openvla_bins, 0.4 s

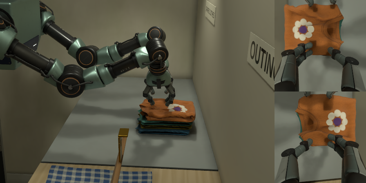R 88 38 1393, 8 76 64, 100 -6 -6, 39, tips 0 -29 145, 12 28 147, -12 28 147. L 94 -4 1520, 5 100 -3, -99 5 9, 40, tips 0 29 146, 12 -28 146, -12 -28 147. Base. Camera 628, 2 -95 -33

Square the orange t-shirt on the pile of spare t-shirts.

128 128 128 128 129 128 80 128 128 128 128 128 128 128 128 128 128 128 127 128 127 128 80 128 128 128 128 128 128 128 128 128 128 128 128
